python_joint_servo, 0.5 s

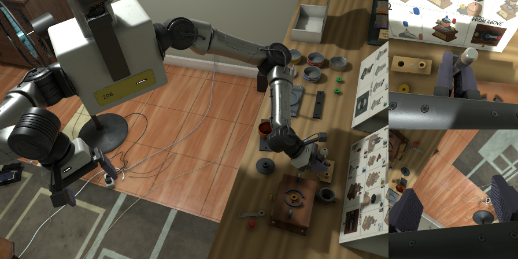R joints 110 40 -78 97 -75 98 60, 521 -168 587, 18 19 -96, 4 -98 -18, 94. L joints 29 58 -48 101 4 -74 -92, 553 483 173, 61 55 -57, 67 -74 0, 7. Torso joints 431. Camera 981 -41 1202, -60 17 -78, 42 90 -14
right.servo_j([1.925, 0.695, -1.363, 1.688, -1.304, 1.702, 1.048])
right.gripper.move(0.094)
left.servo_j([0.511, 1.016, -0.836, 1.758, 0.075, -1.284, -1.604])
left.gripper.move(0.007)
torso.move(0.431)

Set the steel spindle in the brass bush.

left.servo_j([0.625, 0.784, -0.896, 1.752, -0.009, -1.503, -1.644])
left.gripper.move(0.000)
